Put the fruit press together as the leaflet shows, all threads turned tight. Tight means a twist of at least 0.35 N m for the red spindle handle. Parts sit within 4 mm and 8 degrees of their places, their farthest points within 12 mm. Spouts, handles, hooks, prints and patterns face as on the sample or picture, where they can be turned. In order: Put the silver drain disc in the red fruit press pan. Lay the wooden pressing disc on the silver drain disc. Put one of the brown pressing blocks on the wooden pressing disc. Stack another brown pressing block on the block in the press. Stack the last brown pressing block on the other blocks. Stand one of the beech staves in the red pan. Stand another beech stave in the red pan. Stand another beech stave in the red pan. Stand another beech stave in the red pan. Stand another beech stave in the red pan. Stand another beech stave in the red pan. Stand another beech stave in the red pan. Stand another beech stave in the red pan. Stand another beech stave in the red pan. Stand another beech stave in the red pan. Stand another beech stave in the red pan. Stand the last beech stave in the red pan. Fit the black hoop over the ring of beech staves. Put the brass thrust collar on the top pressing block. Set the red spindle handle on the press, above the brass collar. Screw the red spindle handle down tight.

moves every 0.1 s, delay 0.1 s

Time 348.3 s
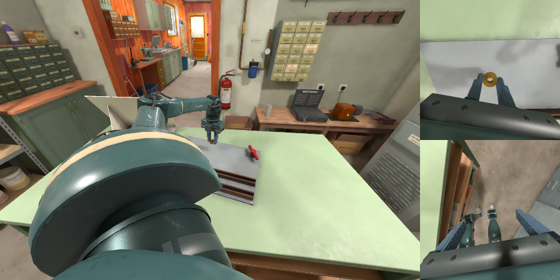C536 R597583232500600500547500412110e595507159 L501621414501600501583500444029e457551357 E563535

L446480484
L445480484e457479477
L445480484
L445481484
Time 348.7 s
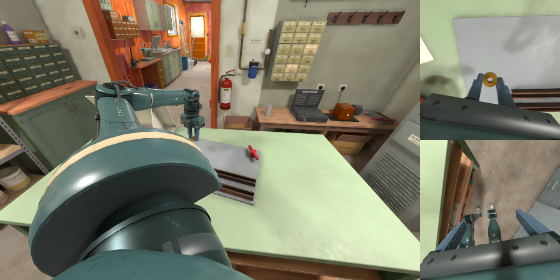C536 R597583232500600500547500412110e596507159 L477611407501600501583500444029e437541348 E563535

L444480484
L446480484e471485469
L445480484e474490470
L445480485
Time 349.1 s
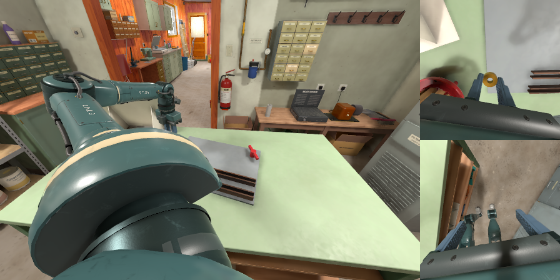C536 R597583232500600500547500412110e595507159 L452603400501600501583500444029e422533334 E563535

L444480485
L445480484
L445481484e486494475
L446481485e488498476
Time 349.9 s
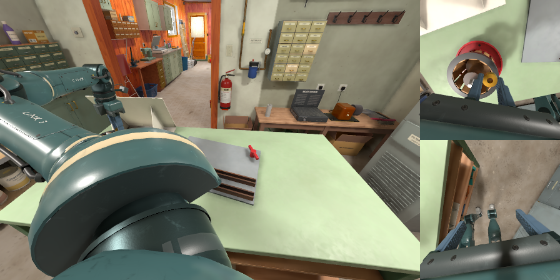C536 R597583232500600500547500412110e596507159 L403585386501600501583500444029e408527311 E563535

L467493491
L482499495
L493502498
hold
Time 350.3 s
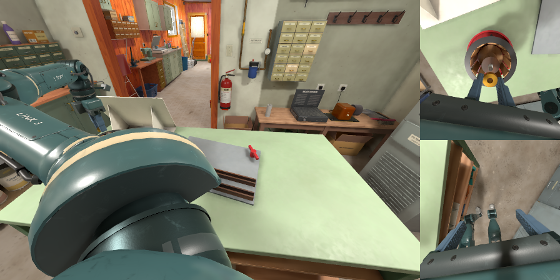C536 R597583232500600500547500412110e596507159 L391583383501600501583500444029e407526309 E563535

hold
L500500500
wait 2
L503501505
L506503509
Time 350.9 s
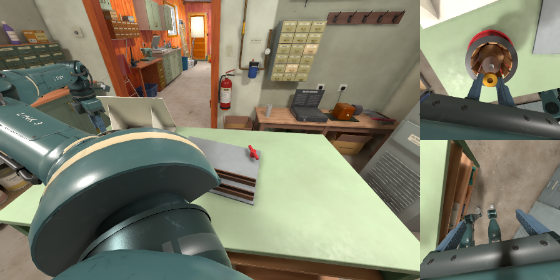C536 R597583232500600500547500412110e595507159 L390583383500600501583500444029e407526309 E563535

L506505509
L503505506
L501505502
L501505501
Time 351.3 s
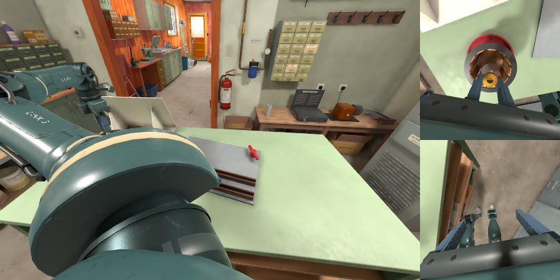C536 R597583232500600500547500412110e595507159 L392585386500600501583500444029e408527312 E563535

L501506500
L500506500
L500504500
L500503500
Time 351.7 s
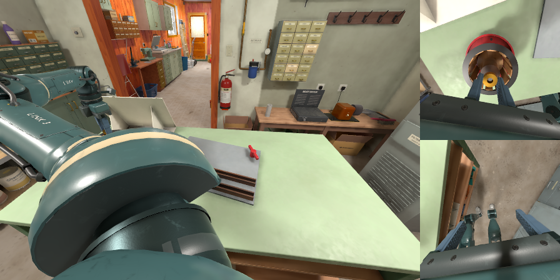C536 R597583232500600500547500412110e595507159 L392588386500600501583500444029e408528312 E563535

hold
hold
hold
L500504500
L500508500
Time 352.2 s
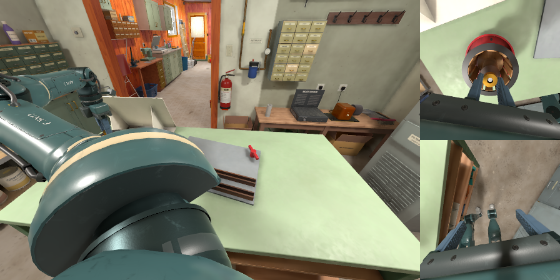C536 R597583232500600500547500412110e595507159 L393588386500600501583500444029e408529312 E563535

L500510500
L500510500
L500508500
L500505500
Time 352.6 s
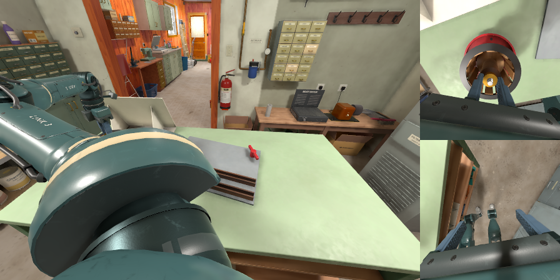C536 R597583232500600500547500412110e596507159 L392592386500600501583500444029e408530312 E563535

hold
hold
L500501501
hold
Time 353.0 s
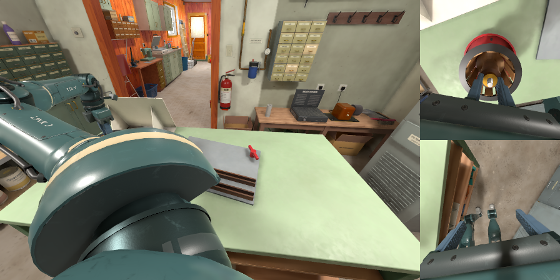C536 R597583232500600500547500412110e595507160 L392593386500600501583500444029e408531312 E563535

hold
hold
L500500500
hold
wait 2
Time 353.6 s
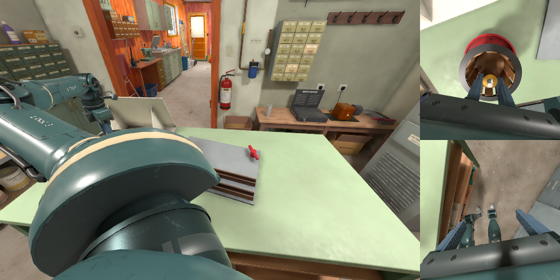C536 R597583232500600500547500412110e596507159 L393593386500600501583500444029e408530312 E563535

L500500500500500500516
hold
hold
hold
hold
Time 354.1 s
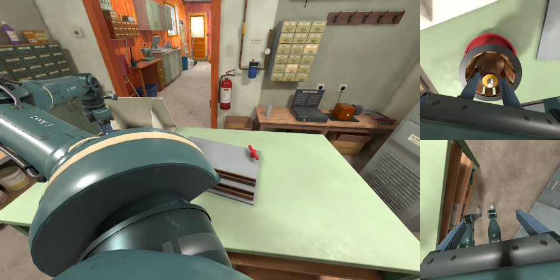C536 R597583232500600500547500412110e595507159 L393593386500600501583500444045e408531312 E563535

hold
L500495500
L503490501
L512488507500498500500
L524489513500496500500
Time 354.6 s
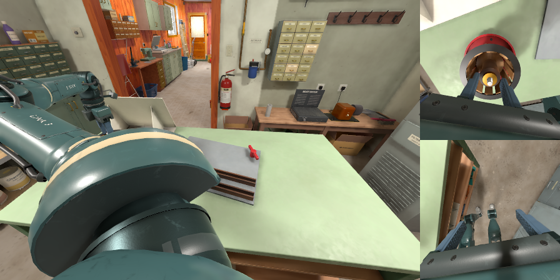C536 R597583232500600500547500412110e596507159 L393591386500600501583500444045e408530312 E563535

L540497517500494500500
L552506516500492500504
L558510511500492500500e507498513
L562511506500492500500e507499513
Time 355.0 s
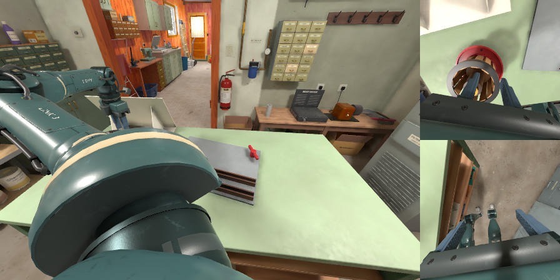C536 R597583232500600500547500412110e595507159 L409589393500600501587500452047e411527317 E563535

L563511504500492500500e508500514
L562511503500491500500e510502517
L562511504500491499500
L561511503500492499500
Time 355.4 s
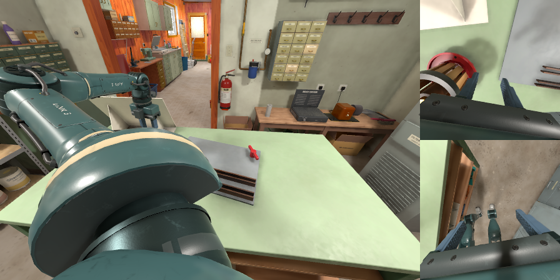C536 R597583232500600500547500412110e596507159 L438595395500600501593500463049e415527324 E563535

L562512503500492500500
L562512503500491500500
L562511503500491500500e523515527
L562511503500491499500e526521528
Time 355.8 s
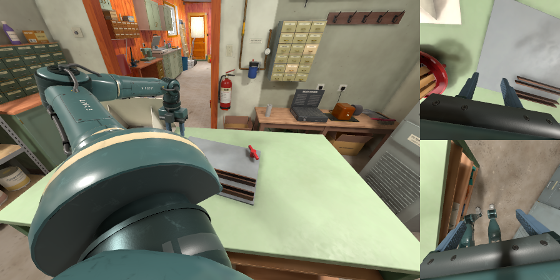C536 R597583232500600500547500412110e596507159 L465600396500600501597500475049e424529335 E563535

L562511504500492499500
L561511504500492500500
L562511503501491500500
L562511503501491500500
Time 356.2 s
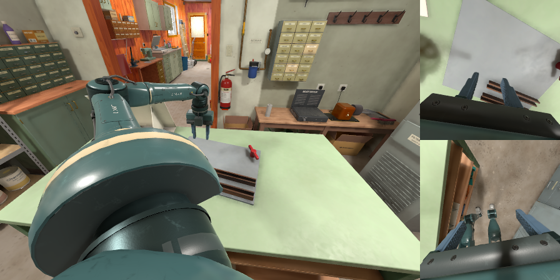C536 R597582232500600500547500412110e595507159 L493604398501600500599499488049e437539348 E563535

L562512503500492500500
L562512503500492500500
L562511503500492500500e554522511
L562511503501492500500e557516507
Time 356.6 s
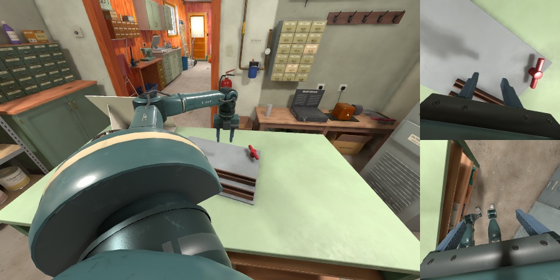C536 R597582232500600500547500412110e595507159 L521609399501600500600499501049e458552357 E563535

L561511503501492499500
L557513503501492499500
L544517503501494500500
L530519502500496500500
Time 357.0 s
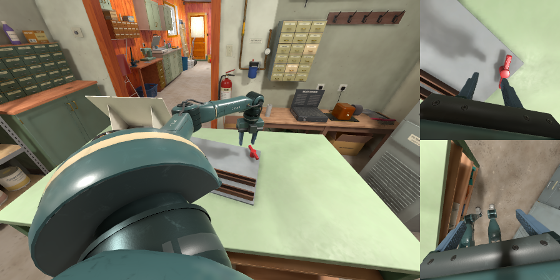C536 R597583232500600500547500412110e595507159 L548615400501600500599499514049e485558358 E563535

L515517501
L504513501
hold
hold
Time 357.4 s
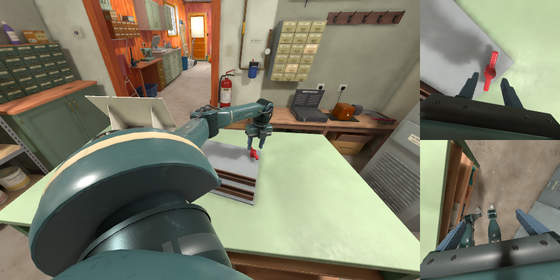C536 R597583232500600500547500412110e595507159 L556622401501600500598499518049e495561356 E563535

hold
L500501500
hold
hold
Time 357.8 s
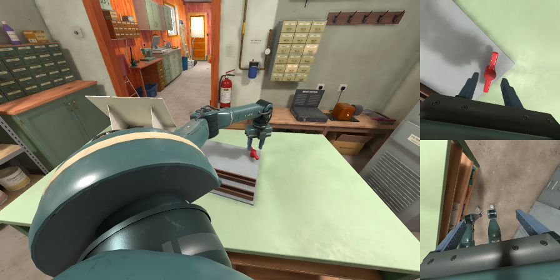C536 R597583232500600500547500412110e596507159 L556623401501600500598499518049e495562356 E563535

hold
L499502501500500500489
L499504501
L500509501
L500512502
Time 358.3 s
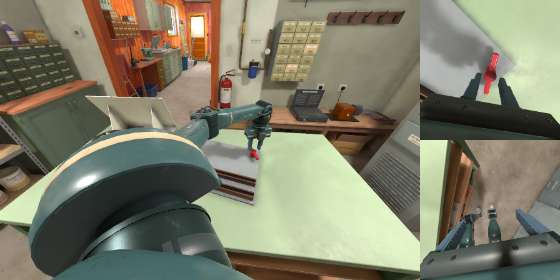C536 R597583232500600500547500412110e596507159 L556624401501600500598499518038e495562356 E563535

L500513502
L500513500
L500510500
L500507500
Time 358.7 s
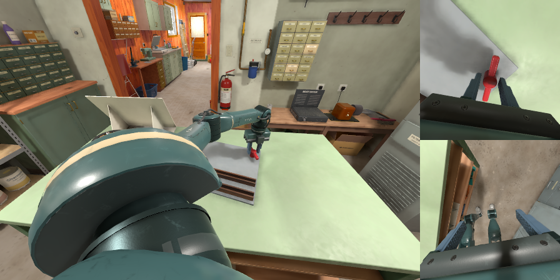C536 R597583232500600500547500412110e596507159 L556630402501600500598499518038e497564355 E563535

hold
hold
L500500500501499500477
hold
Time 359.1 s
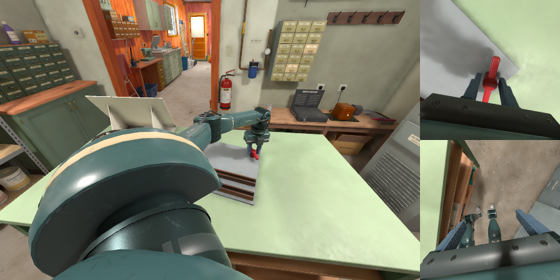C536 R597583232500600500547500412110e596507159 L556631402501600500598499518038e497565355 E563535

L500500500500500500500
hold
hold
hold
L500493500
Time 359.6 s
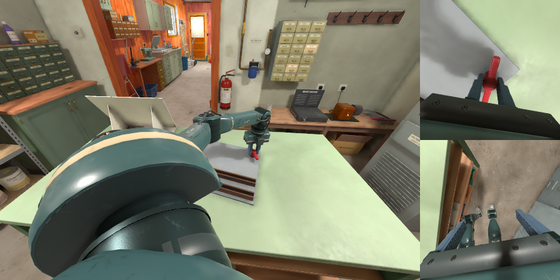C536 R597583232500600500547500412110e596507159 L556631402501600500598499518029e497565355 E563535

L498485500
L491476500
L481471498
L466473496500501500500
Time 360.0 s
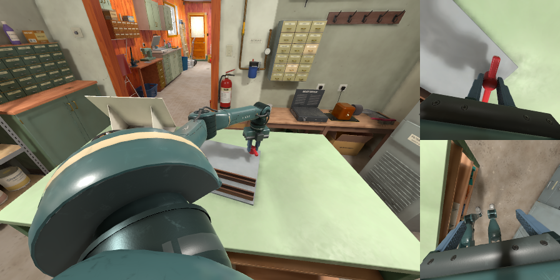C536 R597583232500600500547500412110e595507159 L553624402501600501598499518029e493563356 E563535

L452478494499502500500
L444482494
L440483494499501500500
L440483493500502500500
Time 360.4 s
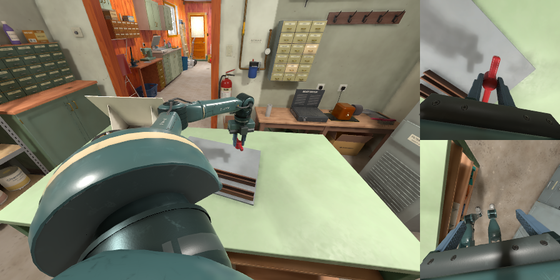C536 R597583232500600500547500412110e596507159 L531614399501600500599499516029e471557359 E563535

L440483493500502500500
L439483493499502500500
L440482493
L441483493500501500500
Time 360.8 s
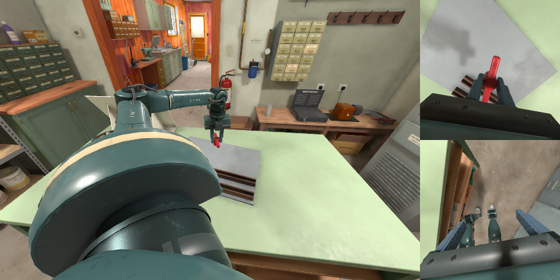C536 R597583232500600500547500412110e596507159 L505607396502600501599498513029e446545353 E563535

L440483494500502500500e461473472
L440483494
L440483493499501501500
L440482493500502501500
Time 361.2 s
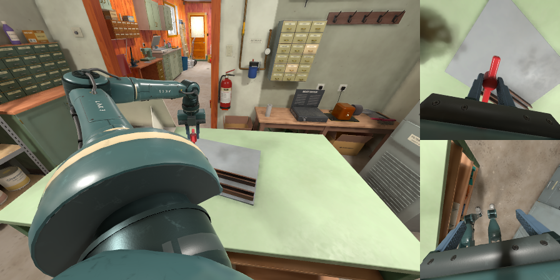C536 R597583232500600500547500412110e596507159 L478600393502600501599498511029e428532340 E563535

L441482494500502500500e475487468
L441483493
L440483493500501500500
L440483494500502501500
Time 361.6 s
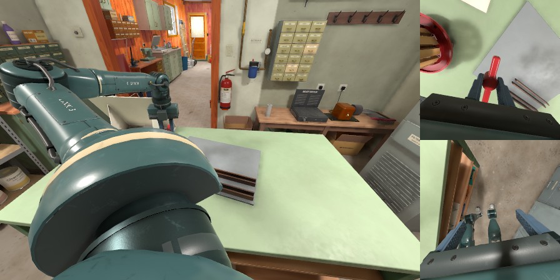C536 R597582232500600500547500412110e596507159 L451592390501600501600499509029e417525326 E563535

L441483494500502501500e487496475
L442483493500502500500e488500478
L441483493e491499481
L441483494500501501500e494499486
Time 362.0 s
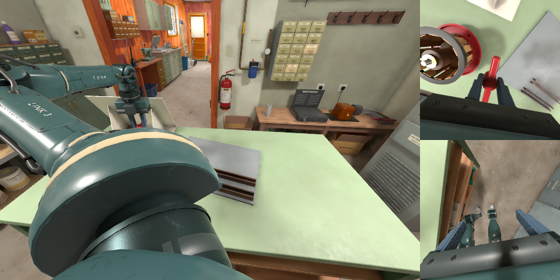C536 R597583232500600500547500412110e596507159 L425585387501600501600499506029e411523314 E563535

L443484494500502501500e496500490
L452488494e497502494
L464494495
L480499498
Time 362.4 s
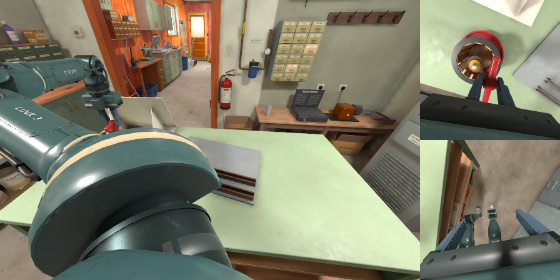C536 R597583232500600500547500412110e596507159 L402579385501600501600499504029e409523309 E563535

L492502500
L498502500
L500500500500501500500
hold
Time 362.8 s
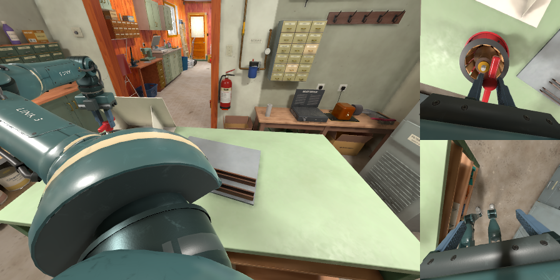C536 R597582232500600500547500412110e595507159 L397580384500600501600500504029e408524309 E563535

hold
hold
L495500502
L489501504
L489503504
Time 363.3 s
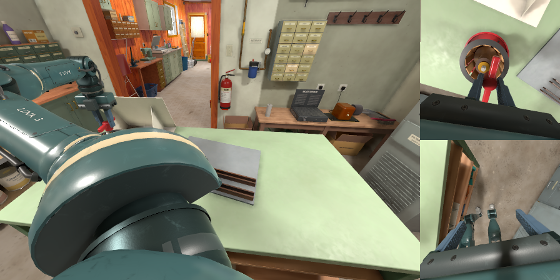C536 R597583232500600500547500412110e595507159 L397580385500600501600500503029e408524310 E563535

L491504503
L495504501
L499504500
L500505500
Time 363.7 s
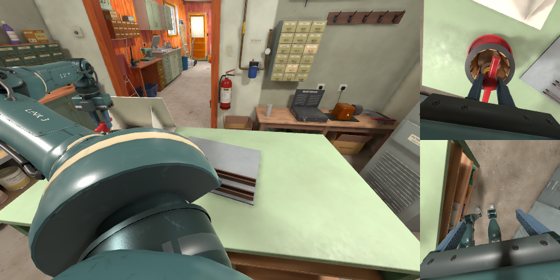C536 R597582232500600500547500412110e596507159 L393582386501600501600499503029e409526312 E563535

L500505500
L501504500
L501502500
hold
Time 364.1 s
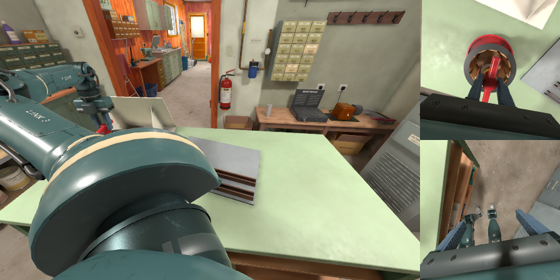C536 R597582232500600500547500412110e596507159 L393585386500600501600500503029e409527312 E563535

L500500499
hold
hold
L500500500
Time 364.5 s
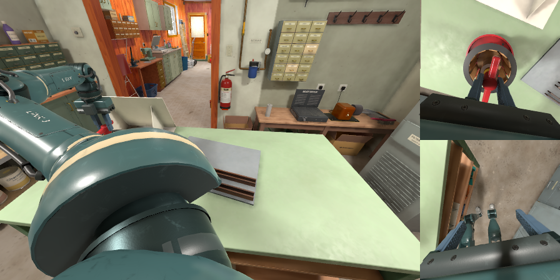C536 R597582232500600500547500412110e596507159 L393585386500600501600500503029e409527312 E563535

L500501500
L501502500
L501503500500503500500
L501503500500515500500
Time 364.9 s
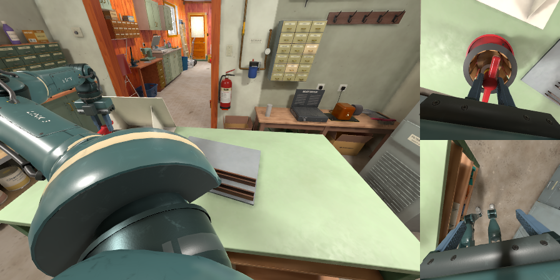C536 R597582232500600500547500412110e596507159 L393586386500600501600500503029e409527312 E563535

L501503500500529500500
L501503500499540500500
L501503500499547500500
L501503500500549500500e497510500
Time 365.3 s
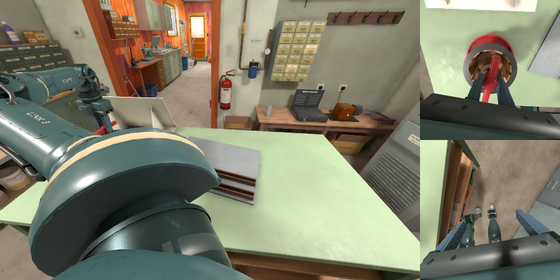C536 R597583232500600500547500412110e595507160 L393586386500600501594500465029e408528312 E563535

L501503500500549500500
L501503500500550500500
L501502500500550500500
L501502500500550500500
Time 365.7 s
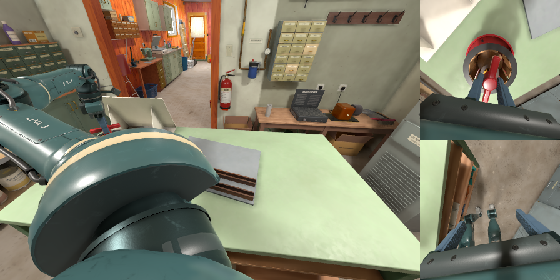C536 R597583232500600500547500412110e595507160 L393586386500600501545501411029e408531312 E563535

L501501500500548500500
L501500500500541500500
L501499500500532500500e499505500
L501499500500518500500
